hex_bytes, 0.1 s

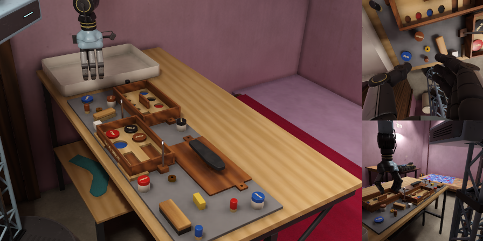R -347 699 1577, -1 100 -1, 25 -1 -97, 55, tips 0 -40 176, 30 38 178, 0 38 178, -30 38 178. Camera 891, 1 51 86, 100 -2 0

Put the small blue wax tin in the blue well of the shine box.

79870B8718168027E5A28800800800800800800800800800800800800
